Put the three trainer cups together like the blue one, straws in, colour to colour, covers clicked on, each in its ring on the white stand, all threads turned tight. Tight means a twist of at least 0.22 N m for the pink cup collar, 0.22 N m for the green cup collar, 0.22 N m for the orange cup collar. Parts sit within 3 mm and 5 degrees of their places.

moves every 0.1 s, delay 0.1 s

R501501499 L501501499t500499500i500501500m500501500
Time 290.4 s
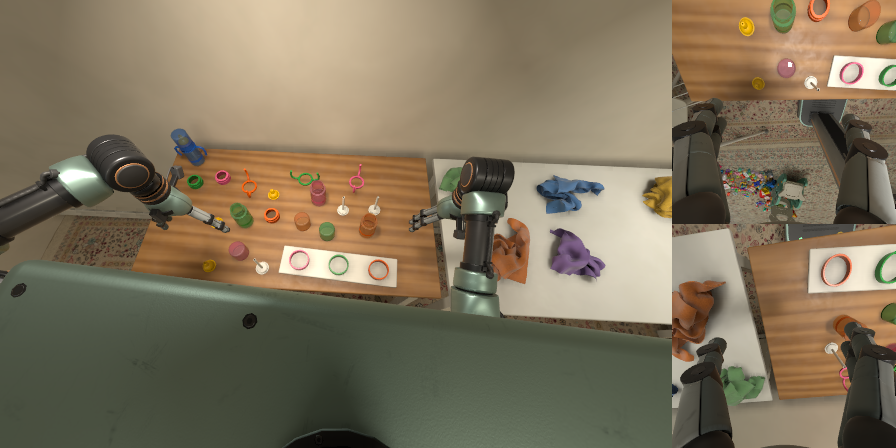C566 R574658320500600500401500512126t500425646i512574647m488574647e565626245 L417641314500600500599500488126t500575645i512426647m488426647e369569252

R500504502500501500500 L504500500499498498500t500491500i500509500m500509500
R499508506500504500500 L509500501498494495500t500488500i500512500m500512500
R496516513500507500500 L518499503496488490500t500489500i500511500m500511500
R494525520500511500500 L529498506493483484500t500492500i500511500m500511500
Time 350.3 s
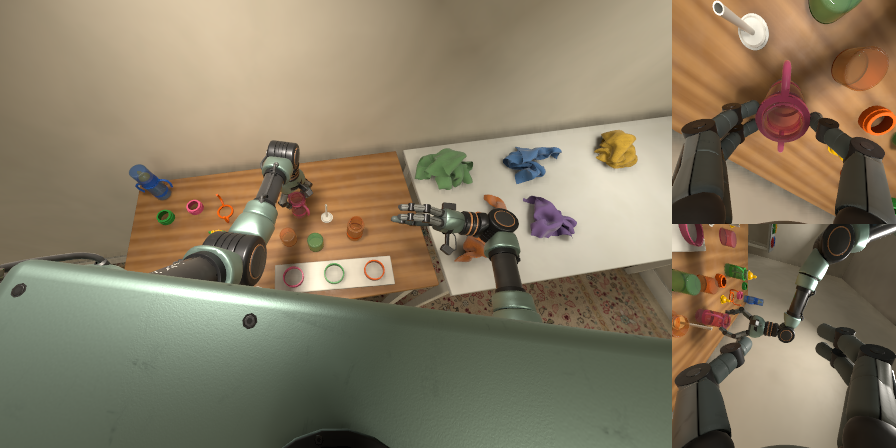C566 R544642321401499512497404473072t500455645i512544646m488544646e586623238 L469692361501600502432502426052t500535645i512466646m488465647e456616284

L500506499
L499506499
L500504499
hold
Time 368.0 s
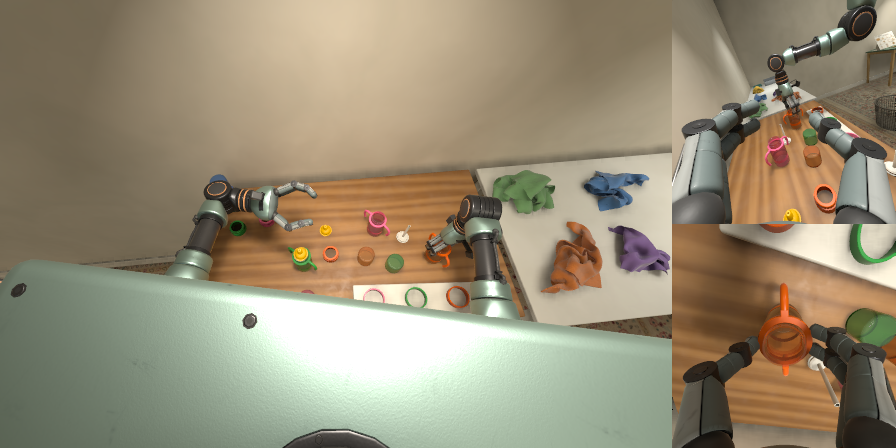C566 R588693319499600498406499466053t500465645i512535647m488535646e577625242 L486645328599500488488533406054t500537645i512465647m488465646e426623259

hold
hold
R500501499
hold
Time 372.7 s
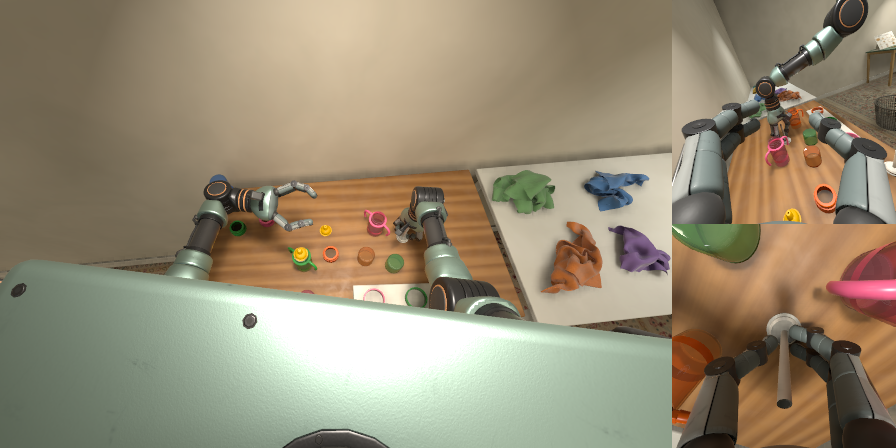C566 R565708337500600500430500572011t500485645i512513647m488514647e561620263 L486645328599500488488533406054t500537645i512465647m488465646e426623259

Rt500505500i500494500m500495500
Ri500494500m500494500
Rt500501500i500498499m500497500
Rt500503498i500496497m500498498
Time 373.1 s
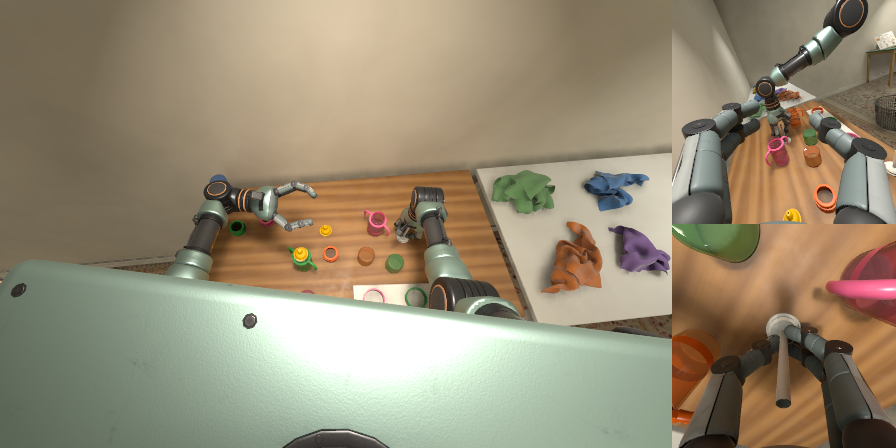C566 R565708337500600500430500572001t500489646i512508648m488508647e561620263 L486645328599500488488533406054t500537645i512465647m488465646e426623259

Rt500506497i500495497m500498498
R501500499500500501500 L502501499
R501497499i500494498m500498499 L506501498
R501491499500501502500m500499500 L512501497501500500500
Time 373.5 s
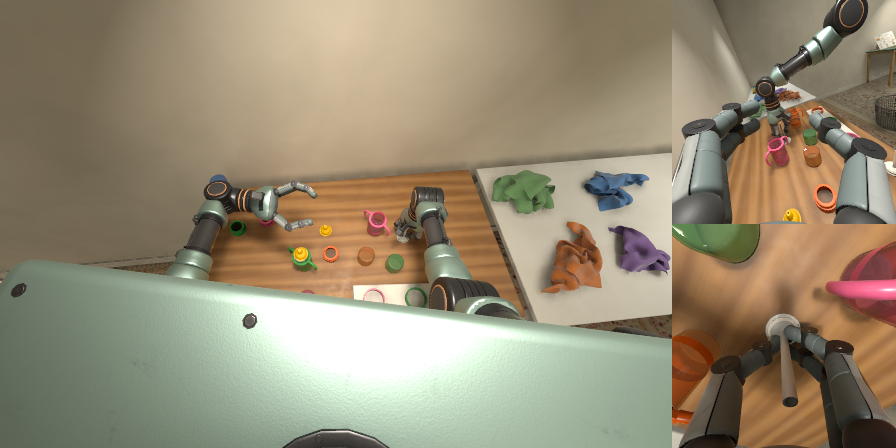C566 R565708337500600500430500572000t500491645i512508647m488505645e561620263 L486645328599500488488533406054t500537645i512465647m488465646e427623259

R502482500500503507500i500493498 L521501496502500500500
R504473500500505513500t500504499 L529501496502500500500
R504462500499507520500 L534501495502500500500
R502453499499507526500 L534500495503500500500
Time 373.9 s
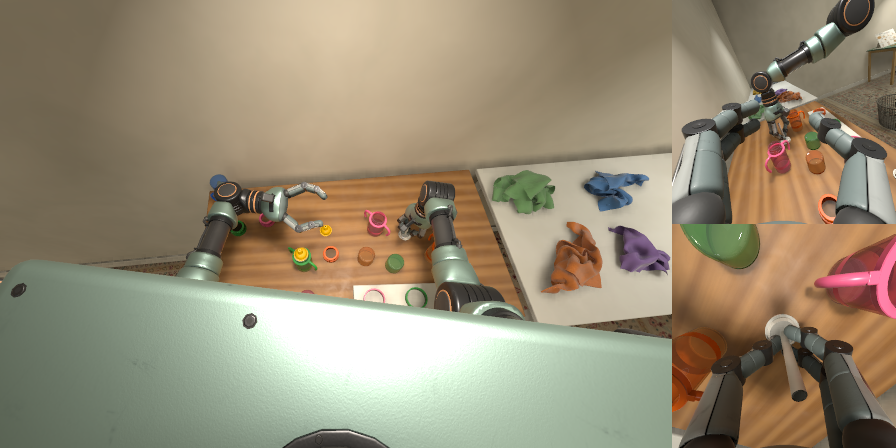C566 R565700337490599500434493575000t500491645i512508647m488504645e564621261 L494646327599500488489535407054t500537645i512465647m488465646e432625258

R494452497500504530500 L526500496
R484456494501502531500 L516500497
R470462491501501531500 L507500498
R458469488501500532500 L501501499501500500500
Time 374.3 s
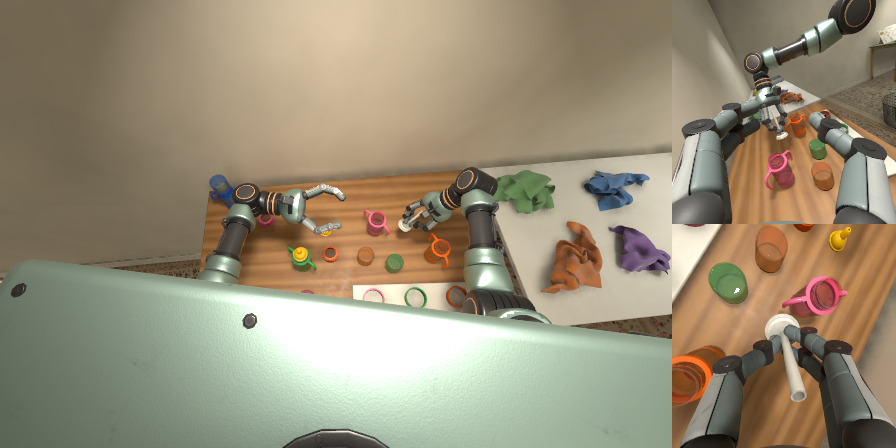C566 R560678336447585502449466579000t500491645i512508648m488504645e577621256 L505645326599500488489537408054t500537645i512465647m488465646e440626256

R450474485502500533500
R448474484502501534500
R451469484502502535500 L499500499
R456465484502503536500
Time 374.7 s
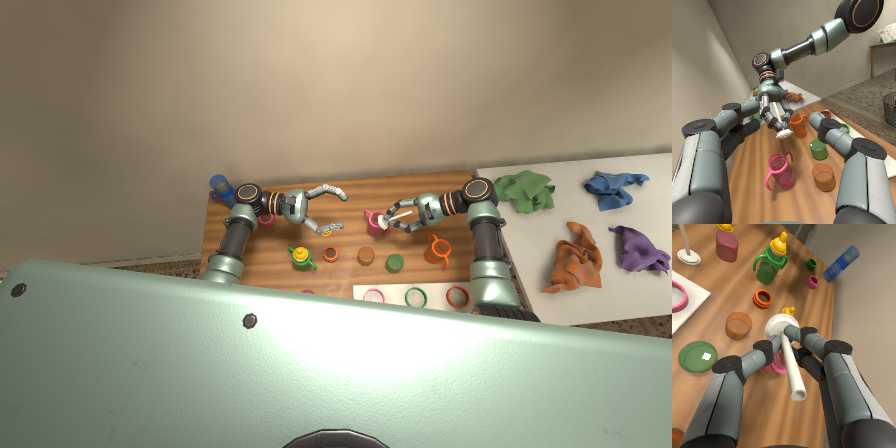C566 R539665330414551505471444578000t500491645i512508648m488504645e576624249 L506645326599500488489538408054t500537645i512465647m488465646e440626256

R466465487502504533500
R473467489502504529500
R483475492501503521500
R489484495500503515500
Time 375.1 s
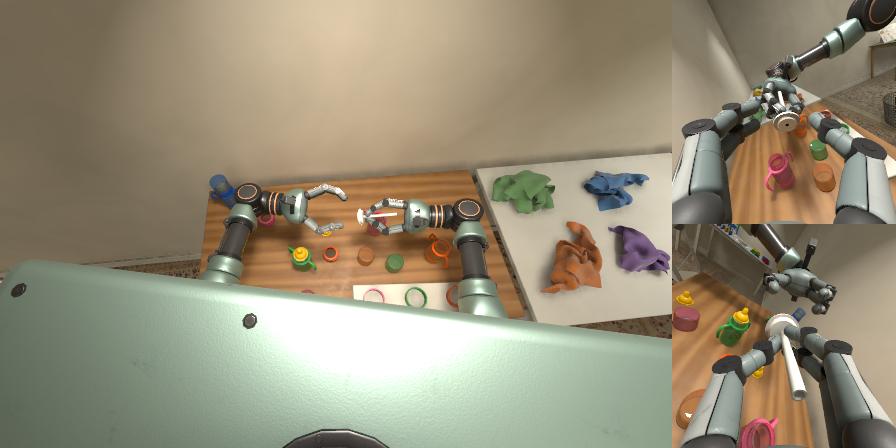C566 R525650325401509510502436577000t500491645i512508648m488504645e571626243 L506645326599500488488538408054t500537645i512465647m488465646e440626256

R496493498
R499498498500500503500
hold
hold
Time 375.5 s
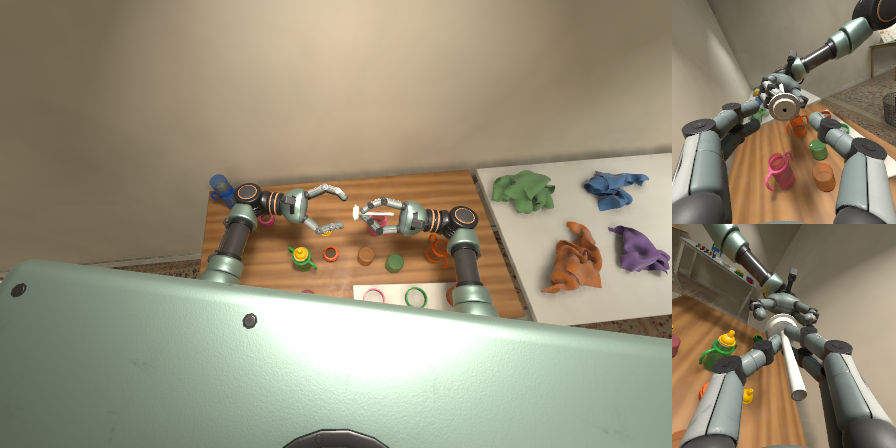C566 R523647325401500512510437577000t500491645i512508648m488504645e570626242 L506645326599500488489538408054t500537645i512465647m488465646e440626256

L502502499500499498500
L504503498499498496500
L507504497499498493500
L511504496499498492500
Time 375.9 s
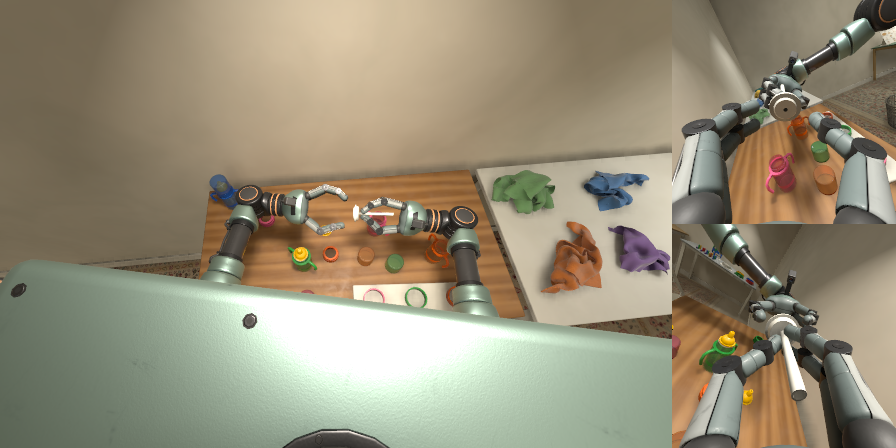C566 R523647325401499512510437577000t500491645i512508648m488504645e570626242 L507646326599496489492537408054t500537645i512465647m488465646e442626256

Ri500492497 L515503497499499494500
L516502497500499496500t500496500i500504500m500504500
L512500498t500488500i500511500m500511500
L508500498t500497500i500503500m500502500
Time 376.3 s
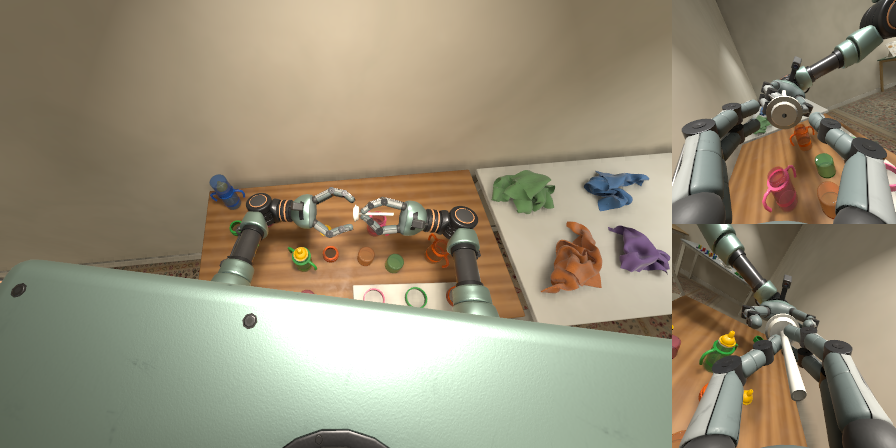C566 R523647325401499512510437577000t500491645i512508648m488504645e570626242 L512646325599488491496537407053t500536645i512466647m488466646e446626256

L504500499t500499500i500502500m500502500
Lt500499500i500501500m500501500
Lt500493499i500506499m500506499
Lt500488497i500509498m500509498
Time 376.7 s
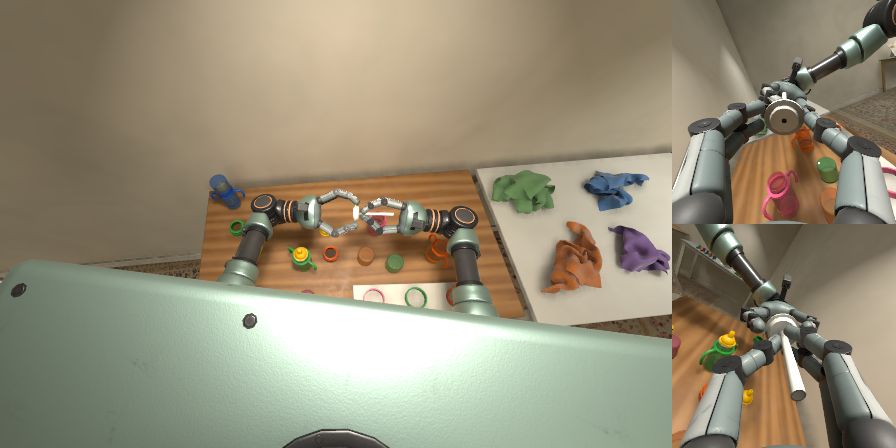C566 R523647325401499512510437577000t500491645i512508648m488504645e570626242 L514646325599488491496538407042t500530645i512472647m488471647e447626256

Lt500500501i500501500m500501500
Lt500496500i500503500m500503500
Rt500503499i500494497 Lt500491498i500507499m500506499
Rt500501500i500498499 Lt500486496i500509498m500509498
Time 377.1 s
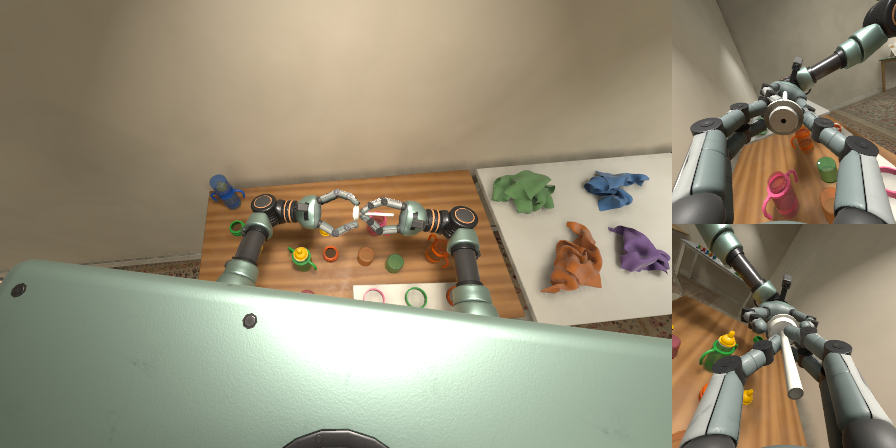C566 R523647325401499512510437577000t500491645i512508648m488504645e570626242 L514646325599488491496538407039t500529646i512473646m488473646e447626256

Rt500499500i500501500m500501500
Rt500498500i500502500m500503500 Lt500487496i500511497m500511497
R500501499t500496500i500503500m500504500 L499501499
R502501499t500495500i500504500m500505500 L495501499
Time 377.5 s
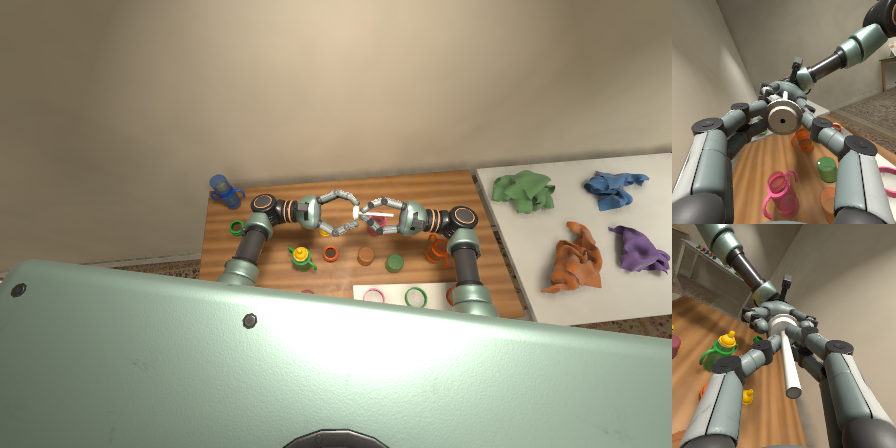C566 R523647325401499512510437577001t500489646i512510648m488506645e570626242 L514646325599488491496538407036t500527645i512474646m488474646e447626256

R506500499t500488500i500512499m500513501 L490502500m500510498
R511499498t500488500i500513499m500515501 L481503501
R516498497m500513501 L474504502
R522497496m500508501 L468505502501501502500
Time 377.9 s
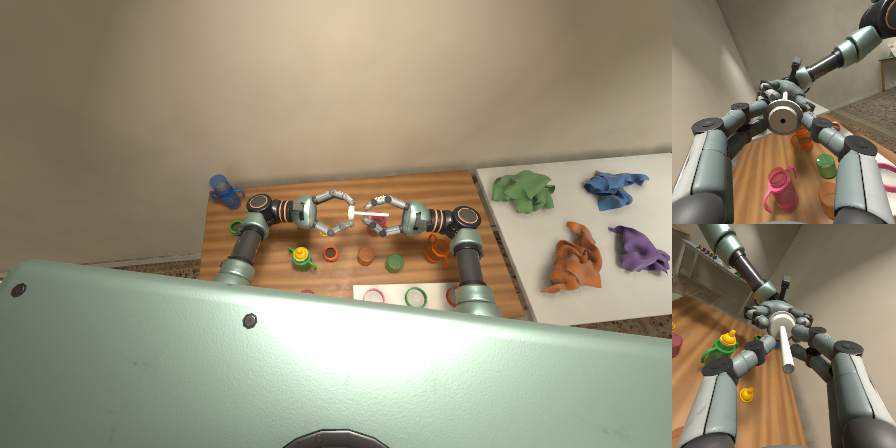C566 R526646325401500512510437577021t500479646i512519647m488516646e572626242 L510647325599488491496538407036t500527645i512474646m488474646e444626256

R527496495t500498500i500503500m500505501 L465505503502503505500
R530495493t500490500i500510500m500511500 L466507504505506511500
R529495493500501500500t500489500i500511500m500512500 L469508505508509518500
R523495494 L469508509511511525500
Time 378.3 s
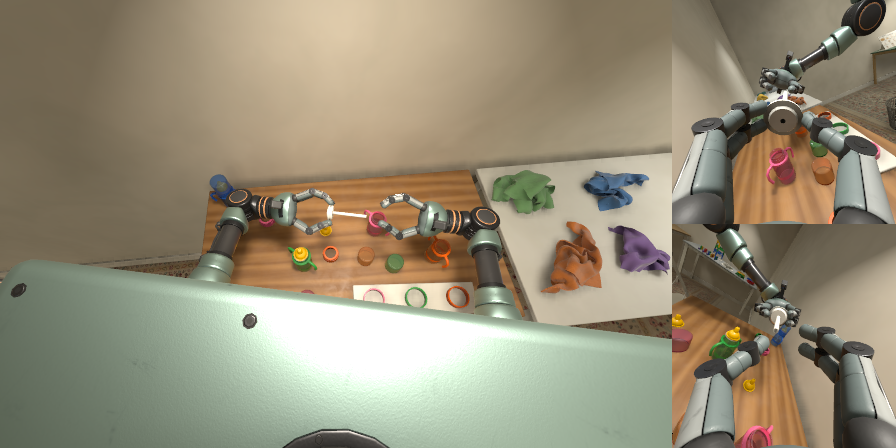C566 R538644322401500512510437577040t500471646i512528647m488528647e583624239 L495650327599500485486541410036t500527645i512474646m488474646e432624261

R517496495500500500500 L467507513513512530500
R508498496 L463506517513511533500
Rt500499500 L458504520512509535500
L454504523512505537500
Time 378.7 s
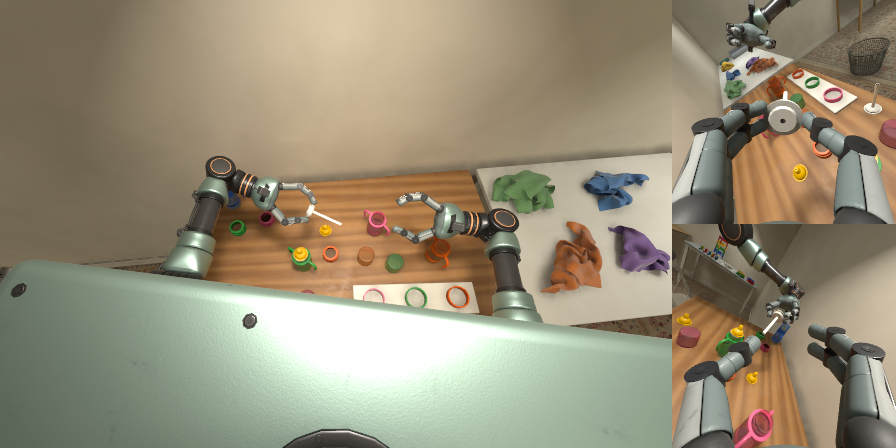C566 R544643321401500513510437577053t500465646i512535647m488535647e586623238 L482653332588539474457544421036t500527645i512474646m488474646e427621268

L455505523512502536500
R500500499 L456505522512499536500
L461506519511497535500
L466507516511496532500
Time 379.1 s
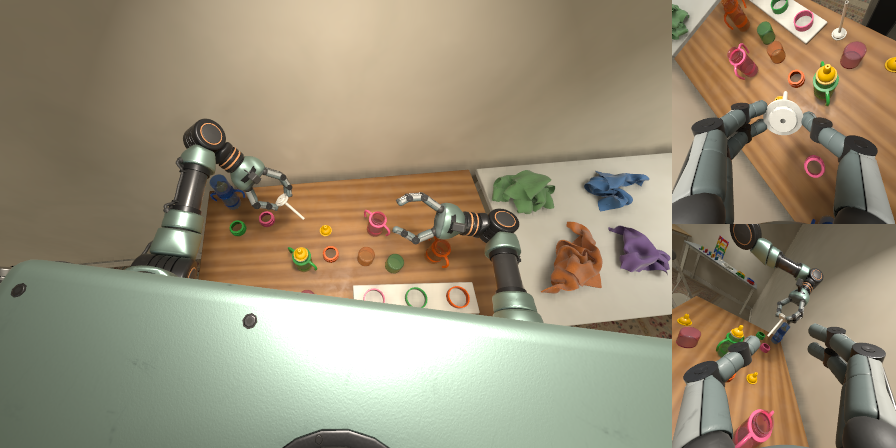C566 R544642321401500513510437577053t500464646i512535647m488535647e587623238 L462656342554582482435527429036t500527645i512474646m488474646e424618273

L472506512510495527500
L479504507507496520500
L485502505505497514500
L493501502
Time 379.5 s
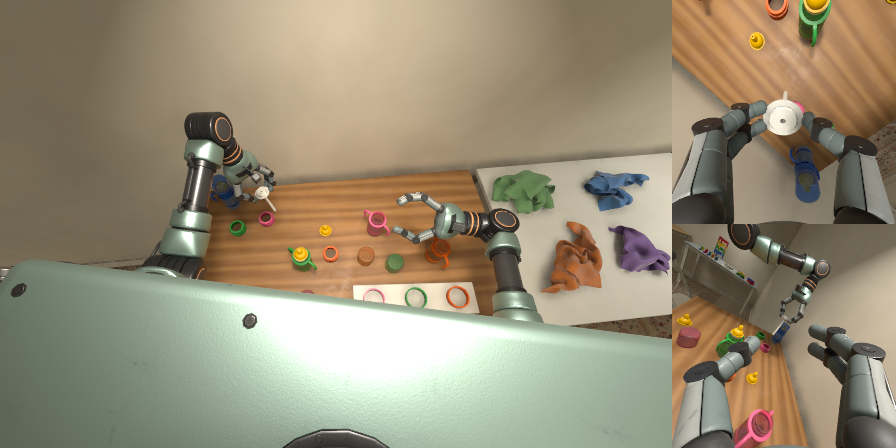C566 R544642321401500512510437577054t500464646i512535647m488535647e586623238 L447658349516599497432509427036t500527645i512474646m488474646e429620273

L498501500501500502500
hold
hold
hold
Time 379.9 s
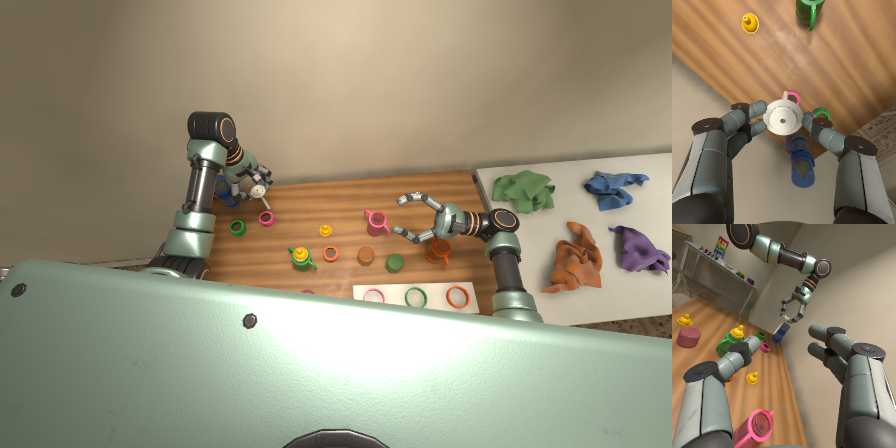C566 R544642321401500513510437577054t500464646i512535647m488535647e586623238 L446658349512599499432508427036t500527645i512474646m488474646e430620273

hold
B500498496
B499493486
B497487471
B496481455
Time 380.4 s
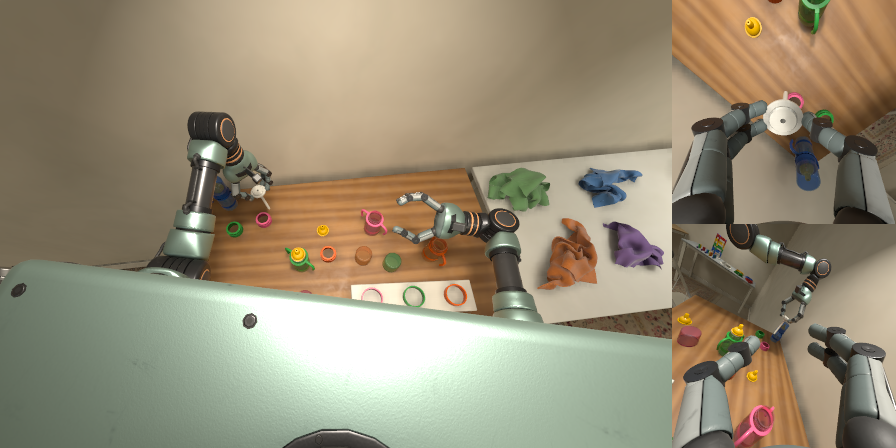C566 R545642321401500512510437577054t500464646i512535647m488535647e588623237 L447658349513599499432508427036t500527645i512474646m488474646e432620272

B494476443
B493472435
B493470430
B493470428
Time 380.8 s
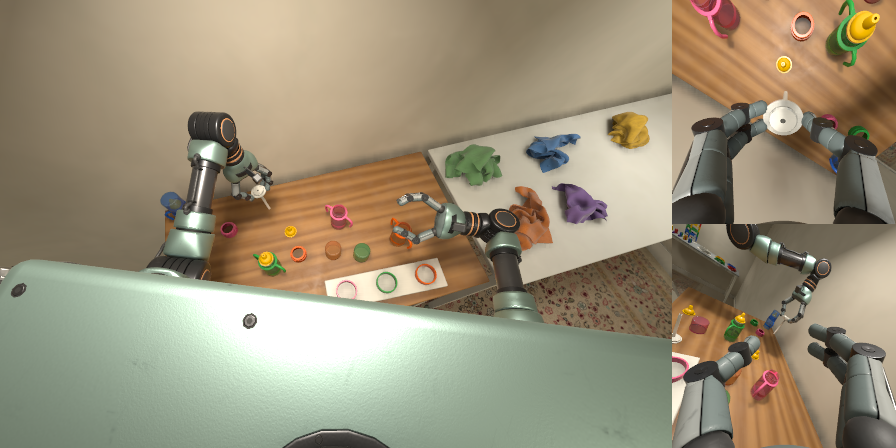C566 R544642321401500512510437577054t500464646i512535647m488535647e586623238 L446658349512599499432507427036t500527645i512474646m488474646e429620272

B493471429
B493474436
B495478447
B496483459
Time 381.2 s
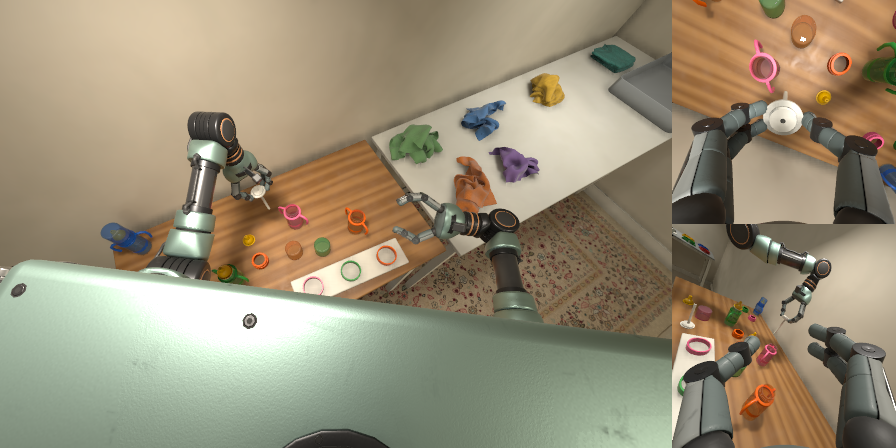C566 R544642321401500513510437577054t500464646i512535647m488535647e585623238 L446658349512599499432507427036t500527645i512474646m488474646e429620273

B498488473
B499495488
hold
hold
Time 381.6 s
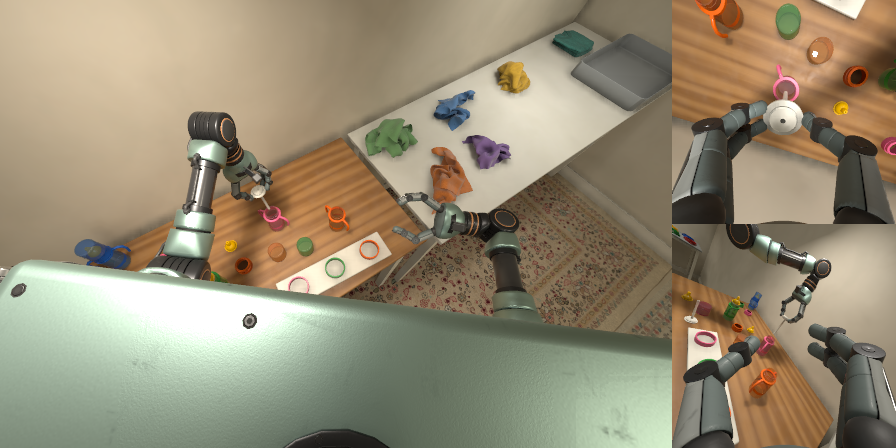C566 R544642321401500513510437577054t500464646i512535647m488535647e585623238 L446658349512599499432507427036t500527645i512474646m488474646e429620273

hold
hold
hold
hold
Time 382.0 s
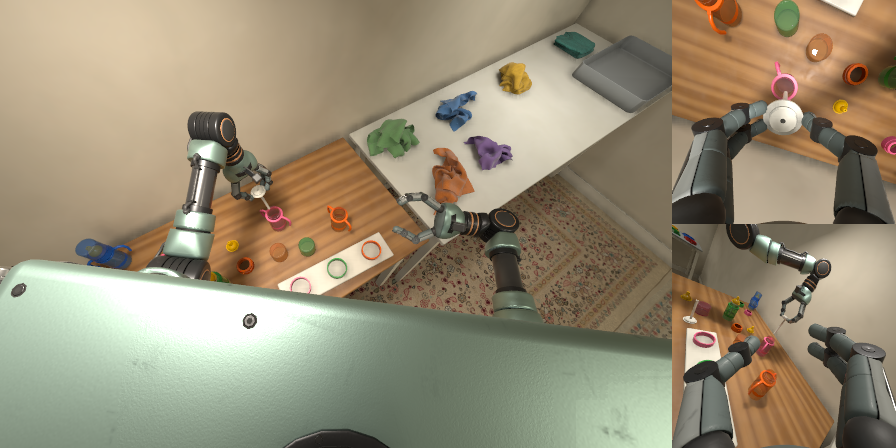C566 R544642321401500513510437577054t500464646i512535647m488535647e587623238 L446658349513599499432508427036t500527645i512474646m488474646e430620273

hold
hold
hold
L499503499500498500500
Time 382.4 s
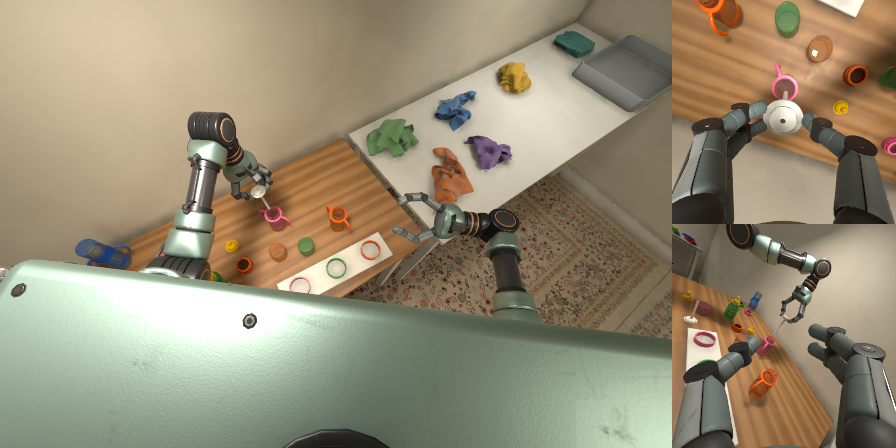C566 R544642321401500513510437577054t500464646i512535647m488535647e586623238 L446658349512599499432508427036t500527645i512474646m488474646e430620273

L500506499499495500500
L501508499499493500500
L501507500499493500500
L500505500
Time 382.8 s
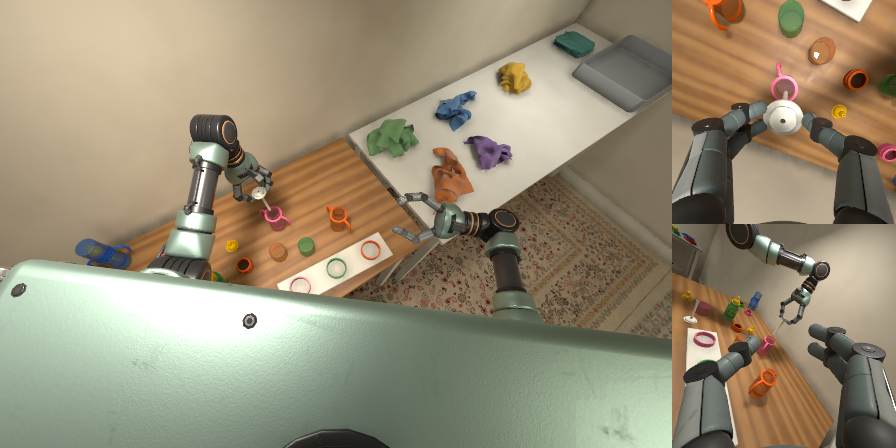C566 R544642321401500513510437577054t500464646i512535647m488535647e586623238 L446661349513599498439506421036t500527645i512474646m488474646e430620273

hold
L500501499
hold
L500501498
L501504499501500501500
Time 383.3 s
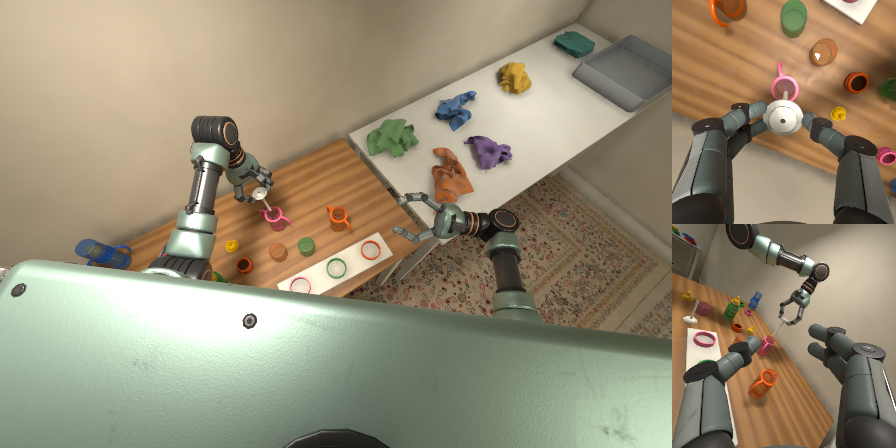C566 R544642321401500513510437577054t500464646i512535647m488535647e586623238 L446661349513599498440506420036t500527645i512474646m488474646e431620273

L503509499
L505518499501500502500
L506526499502500504500
L506534498502500504500
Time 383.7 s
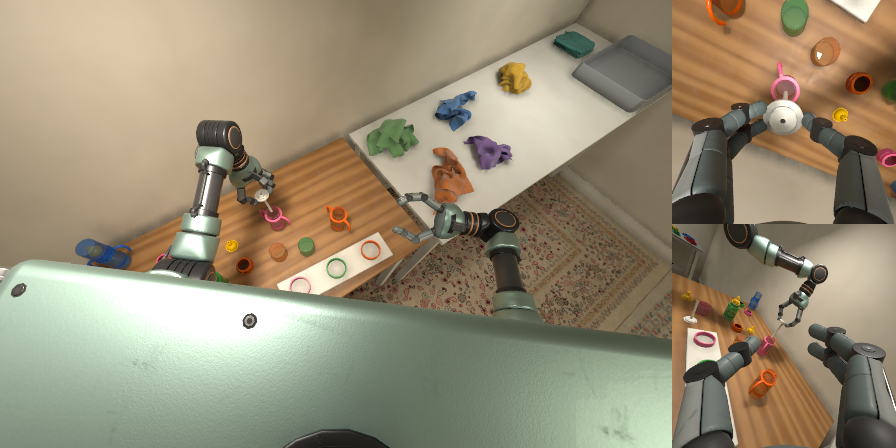C566 R544642321401500513510437577054t500464646i512535647m488535647e586623238 L447665349511599499440506420036t500527645i512474646m488474646e433621272

L505536497502499504500
L503535497502500504500
L502531498502500504500
L501524498
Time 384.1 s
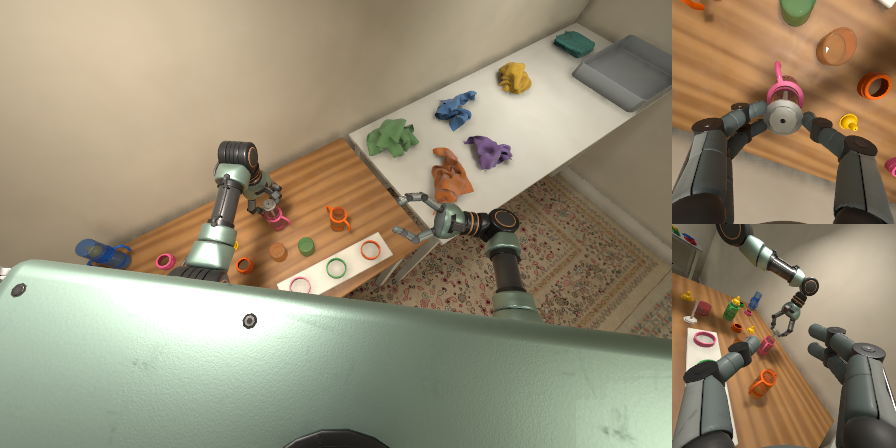C566 R544642321401500513510437577054t500464646i512535647m488535647e586623238 L449681349504600502439504421036t500527645i512474646m488474646e440623268

L500516498501500501500
L500509499
L500505499
hold
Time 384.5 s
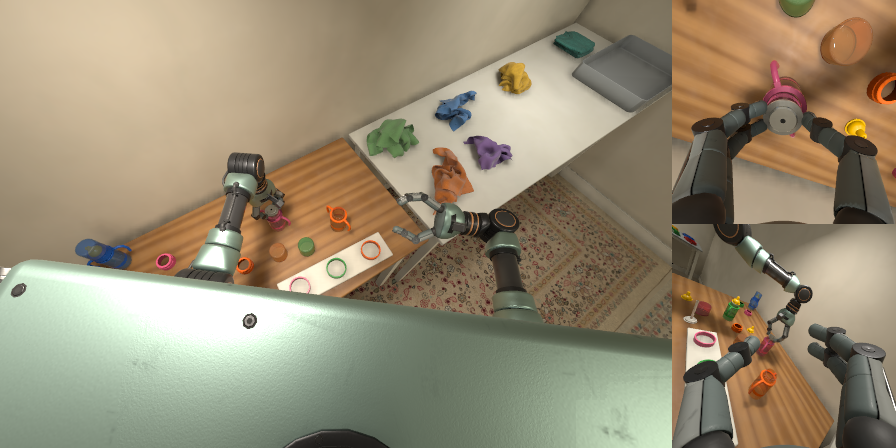C566 R544642321401500513510437577054t500464646i512535647m488535647e586623238 L450687348502600503439504421036t500527645i512474646m488474646e441623268

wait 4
L499501500
hold
L499500499
hold
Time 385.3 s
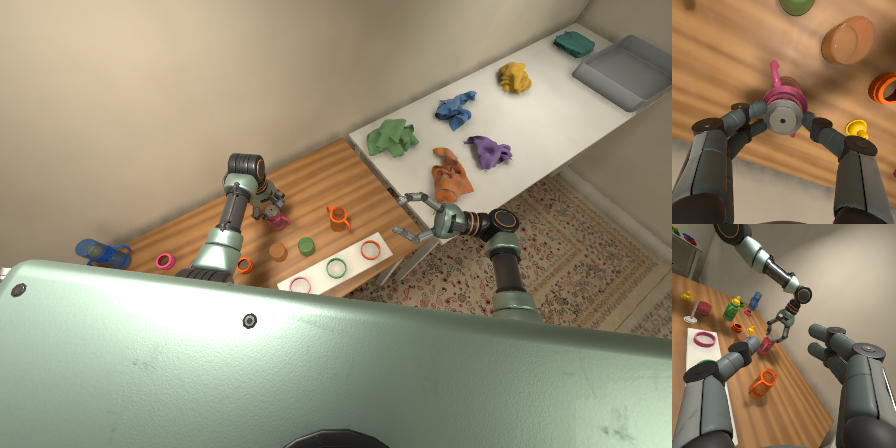C566 R544642321401500513510437577054t500464646i512535647m488535647e586623238 L449687349503600503439504421036t500527645i512474646m488474646e441623268

hold
Lt500493499i500505499m500505499
L500501499500501500500t500501500i500501500m500501500
Lt500502500i500498500m500499500
L500500500500499500500t500502500i500497500m500497500
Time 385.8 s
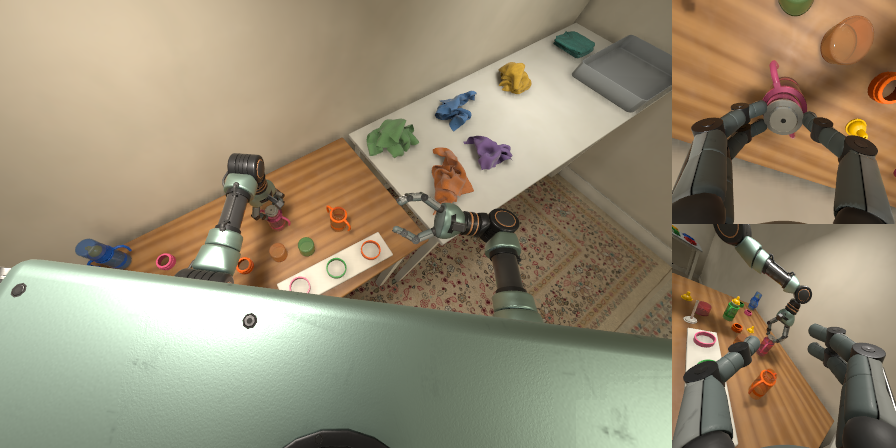C566 R544642321401500513510437577054t500464646i512535647m488535647e586623238 L449687349503600503439504421039t500530645i512474647m488473647e441623268

L500498500t500503500i500496500m500496500
L500494499t500505500i500494500m500493500
L500489496m500495500
L500485493t500495500i500505500m500505500
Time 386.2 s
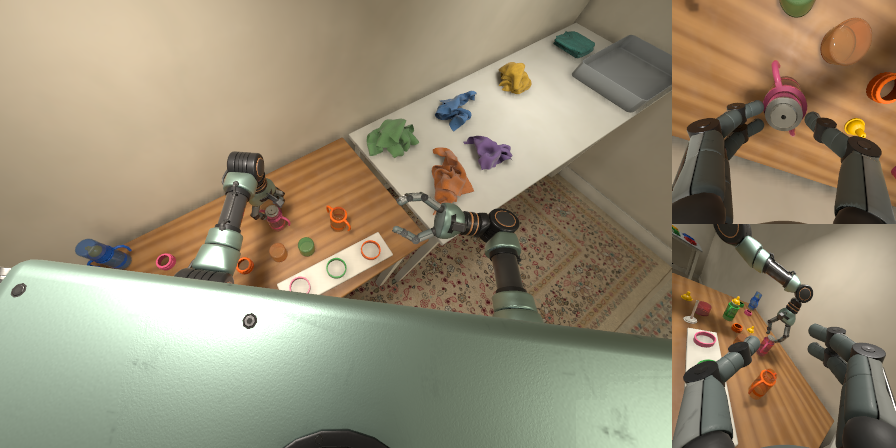C566 R544642321401500513510437577054t500464646i512535647m488535647e586623238 L450685349502600503440504420047t500533645i512469647m488468647e441623268

L500482483500501500500t500488500i500512500m500512500
L501480472t500488500i500512500m500512500
L501480458500502500500t500498500i500502500m500502500
L502480448t500494499i500505499m500505499
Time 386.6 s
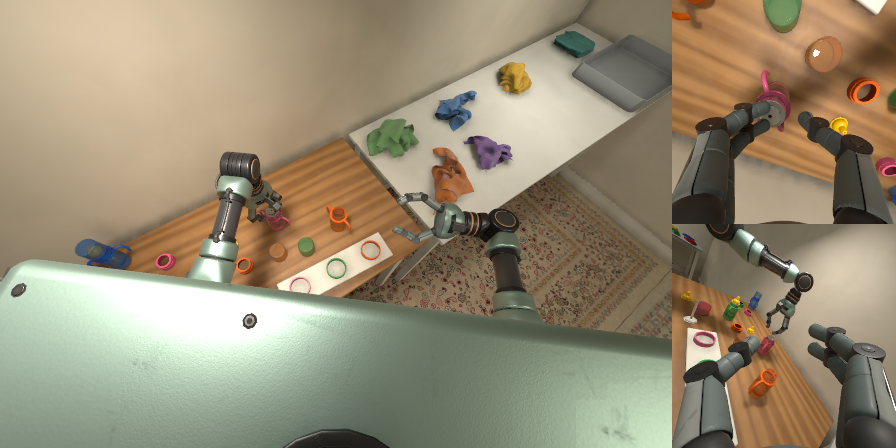C566 R544642321401500512510437577054t500464646i512535647m488535647e586623238 L450677340502600503439504421028t500523645i512478647m488478647e439625261

L502483441499502499500t500498500i500501500m500501500
L503487438t500493499i500506499m500506499
L503493438t500499500i500502500m500502500
L503499437498500500500t500497499i500503499m500503499
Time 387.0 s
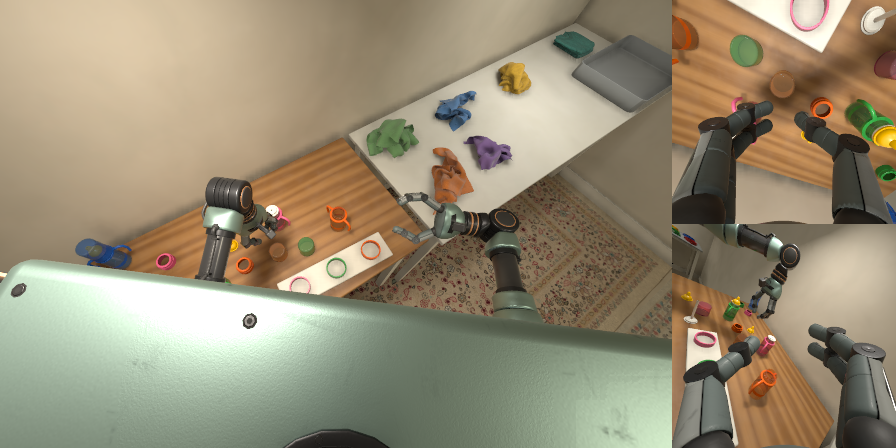C566 R544642321401500512510437577054t500464646i512535647m488535647e586623238 L451670316503600503437504422021t500519645i512481646m488481646e437627240

L502507438t500501501i500499501m500500501
L503514440499499500500
L503522441
L502526443499498501500
